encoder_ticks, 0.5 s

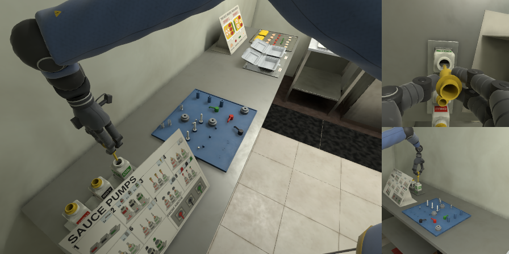R joints 111 8 -122 71 -71 32 -30, 910 -10 234, -6 0 -100, -100 -1 6, 13, tips 0 -18 176, 15 18 178, -15 18 178. Torso joints 725. Base. Camera 479 161 729, 35 -58 -74, -85 -52 1
3316,2142,658,2853,1236,2415,1710,13,0,-18,176,15,18,178,-15,18,178,725,0,0,2048

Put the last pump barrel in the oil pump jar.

3301,2140,655,2851,1242,2405,1712,1,0,-9,173,15,11,176,-15,11,176,725,0,0,2048
